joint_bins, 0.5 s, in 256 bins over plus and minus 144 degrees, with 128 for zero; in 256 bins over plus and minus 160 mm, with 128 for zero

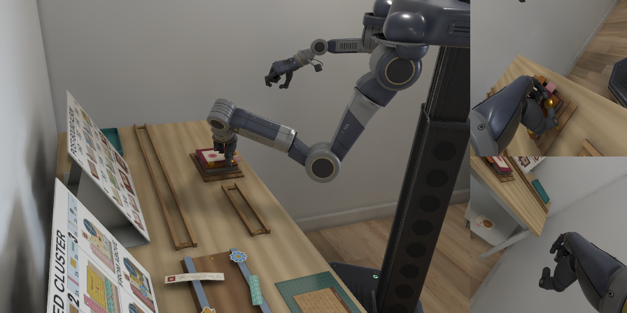R joints 105 75 -101 110 82 -33 -36, 437 -396 141, 33 -17 -93, 83 53 20, 20, tips 16 23 106, 17 72 107, 6 44 74, -10 40 66, -21 39 59. L joints 7 30 -7 76 41 -97 -74, 497 110 31, 0 0 -100, -14 99 0, 11, tips 19 -28 107, 18 -64 108, 6 -45 63, -10 -43 56, -22 -42 51. Torso joints 590. Base. Camera 235 1258 639, 19 -88 -44, -97 -23 4

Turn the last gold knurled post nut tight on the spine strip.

128 128 128 128 128 128 128 51 128 128 128 128 128 128 128 128 128 128 128 128 128 128 128 121 114 129 146 104 146 176 40 127 129 127 128 127 128 128 129 133 128 130 133 128 129 131 128 128 128 128
